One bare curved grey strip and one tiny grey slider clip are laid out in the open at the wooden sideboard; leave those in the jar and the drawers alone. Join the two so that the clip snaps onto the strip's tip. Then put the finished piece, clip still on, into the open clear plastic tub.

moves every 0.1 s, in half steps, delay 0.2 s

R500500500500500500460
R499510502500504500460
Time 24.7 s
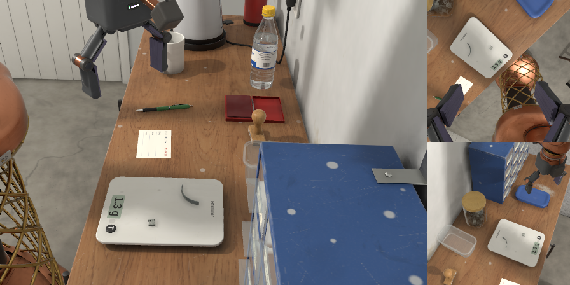C536 R474576387500600500429500429096e420496404

R501524506500512500460
R503534507500522500460
R504536505499530502460
R502534504499534502460
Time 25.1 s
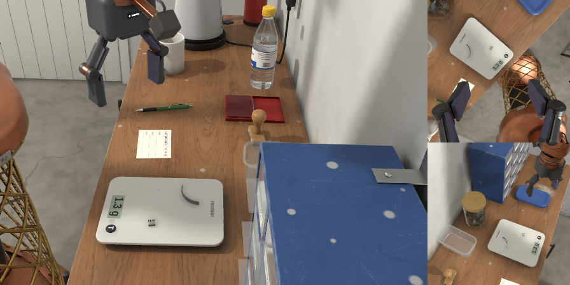C536 R474580388500600500425500434076e420497405

R501536506499536502461
R500536507499538502500
R501536506500538500500
R501534506500536500500
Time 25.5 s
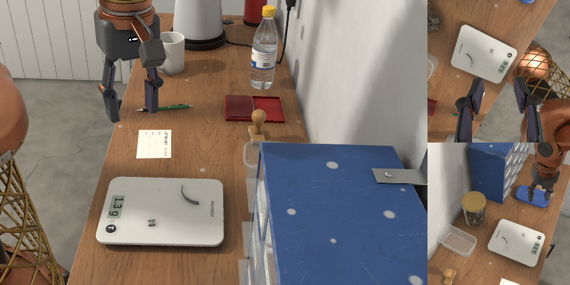C536 R474587389498600499410498456040e423500406

R501534506499536502500
R502534504499538502500
R502536504499538502500
R501536506499536502500
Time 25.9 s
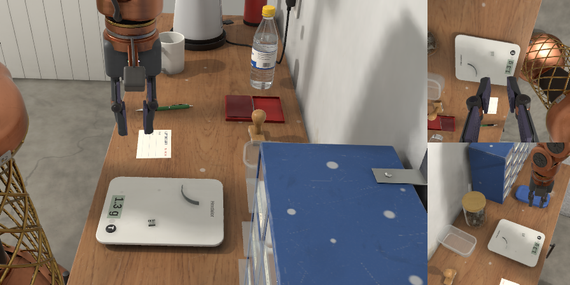C536 R475595391497600499402497483024e427503408

R500534507497536501500
R499532504497536501500
R502534504498536499500
R504534505498536499500
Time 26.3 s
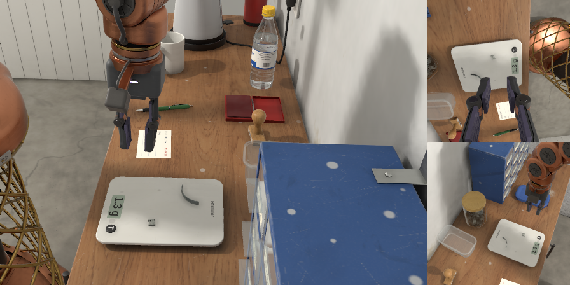C536 R475603392495600499401495511024e431507410

R501534506497536501500
R499534504499538502500
R502536504499538502500
R502536504497536501500
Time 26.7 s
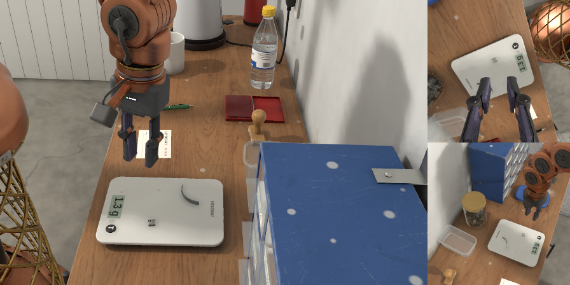C536 R475611393494600499408495538024e434511411

R499536504497536501500
R499536504497536501500
R499536504496536502500
R501534503496536502500
